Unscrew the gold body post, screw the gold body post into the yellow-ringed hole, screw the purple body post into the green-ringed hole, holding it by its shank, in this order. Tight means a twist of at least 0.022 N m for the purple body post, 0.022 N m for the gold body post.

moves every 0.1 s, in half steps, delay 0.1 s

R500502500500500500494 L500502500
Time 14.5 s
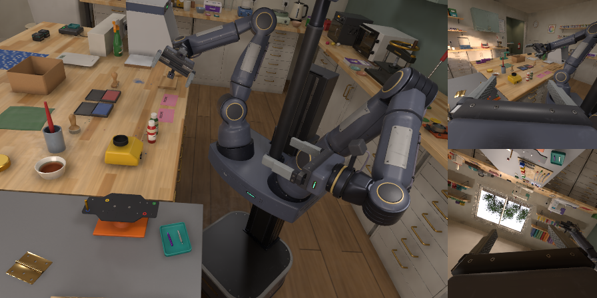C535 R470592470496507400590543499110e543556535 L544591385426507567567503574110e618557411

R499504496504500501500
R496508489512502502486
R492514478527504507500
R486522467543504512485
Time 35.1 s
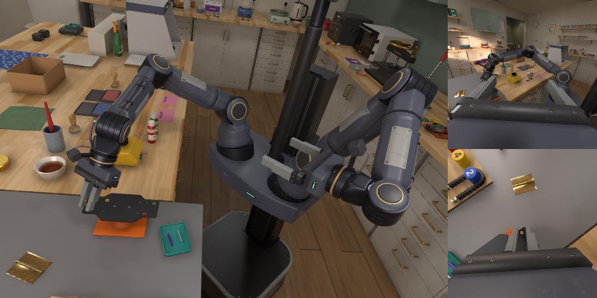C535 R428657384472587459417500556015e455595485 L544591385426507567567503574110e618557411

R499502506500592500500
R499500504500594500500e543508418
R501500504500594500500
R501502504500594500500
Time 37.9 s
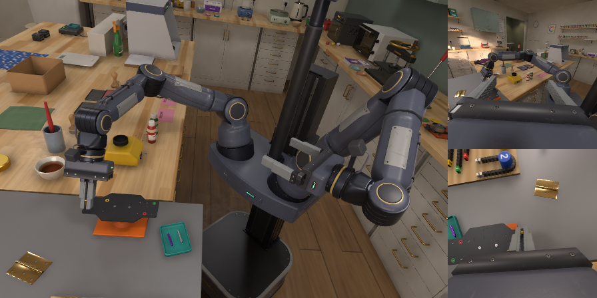C535 R429657384504587450400501494005e449607489 L544591385426507566567503574110e618557411

R504502501500412502500
R504502501500428502500
R502502500500448502510
R502502500500472500500
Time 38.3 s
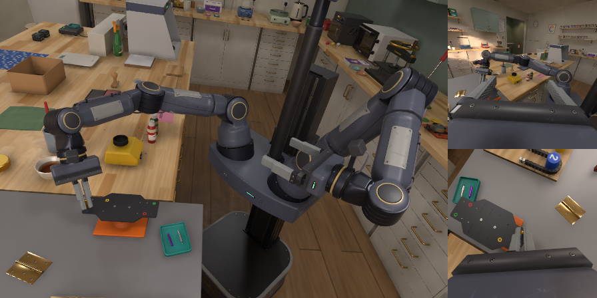C535 R429657384529587459418500443005e451617476 L543591384426507566567503574110e618557411

R502502500500490500500
R502502502
hold
hold
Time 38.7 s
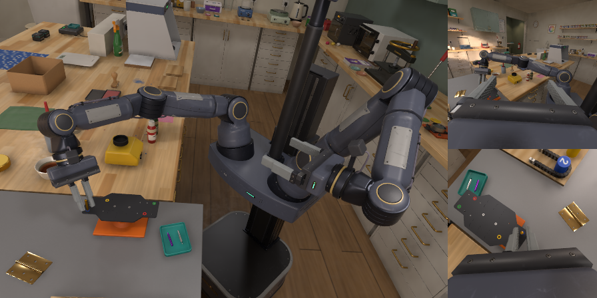C535 R429657384534586463426500433015e453618470 L544591385426507566567503574110e618557411

R500500502500520502500
R498500500500542502500e472492564
R498500502500566500500 L501500504
R500500500500584500500
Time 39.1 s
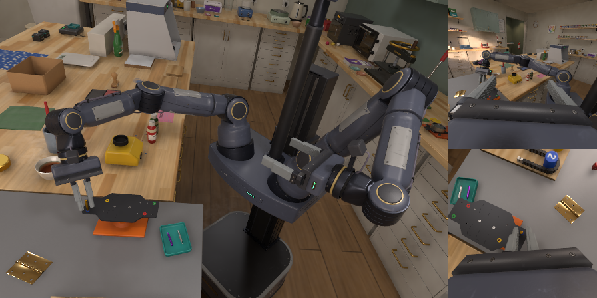C535 R429657384525587457413500450015e450617476 L544591385426507566567503574110e618557411

R499500504498592500500
R500500502498594500500e512436537
R498500502498592498500
R500500502498592498500
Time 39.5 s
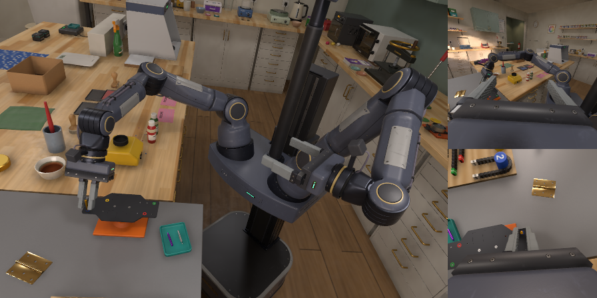C535 R428657384492587451401499515015e449605489 L544591385426507567567503574110e618557411

R499500504500594500500e542438461
R499500504500594500500
R497500504500594500500
R497500504500594500500
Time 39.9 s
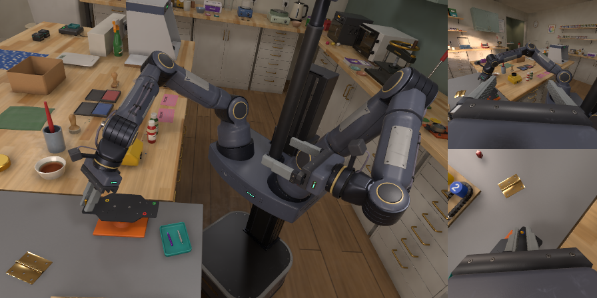C535 R428657384462587468435500576015e458593482 L544591385426507567567503574110e618557411

R501500504500592500500e541512418
R501500504498592500500
R501502504498594500500
R501502504500590500500
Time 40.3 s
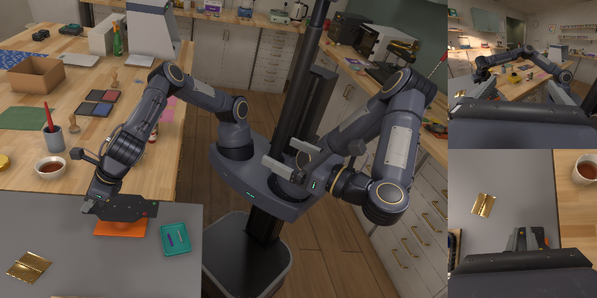C535 R427657385450587499499500600015e467594464 L544591385426507566567503574110e618557411

R503502505502572500500
R504502503500552500485
R501500504500528500500
hold
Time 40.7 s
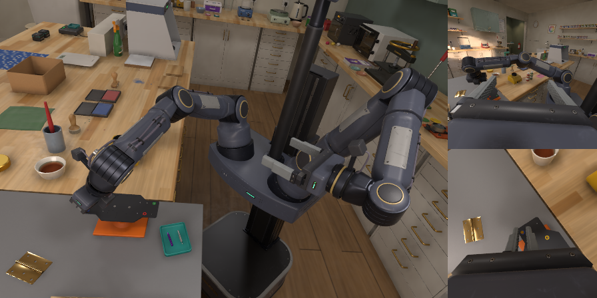C535 R428657385456587523546500589015e477605447 L544591384426507566567503574110e618557411

hold
hold
hold
R500502500500498500500
R500502500500482500500
